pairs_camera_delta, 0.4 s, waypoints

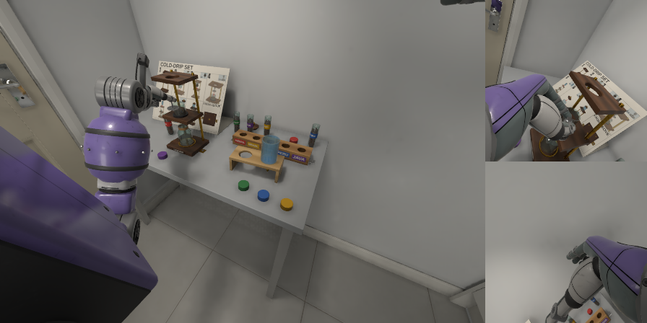R 148 -164 151, -37 -47 80, 91 -36 21, 96, tips 15 -12 123, 21 106 124, 4 106 125, -13 107 122. L -235 -202 585, 49 -9 87, 83 34 -44, 2, tips 15 -33 124, 16 -55 126, 6 -45 63, -10 -43 56. Base. Camera 451, 0 -78 -63

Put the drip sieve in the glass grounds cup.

R: position x=+0 y=-1 z=+0 rotation rx=+0.0 ry=+0.1 rz=+0.1 | L: position x=-55 y=+0 z=+16 rotation rx=+0.0 ry=-0.7 rz=+0.1 grip=-2 thumb thumb_x=+1 thumb_y=-12 thumb_z=-4 index index_x=+2 index_y=+12 index_z=-4 middle middle_x=+0 middle_y=+0 middle_z=+0 ring ring_x=+0 ring_y=+1 ring_z=+1 | base forward=+0 left=+0 turn_left=+0.0
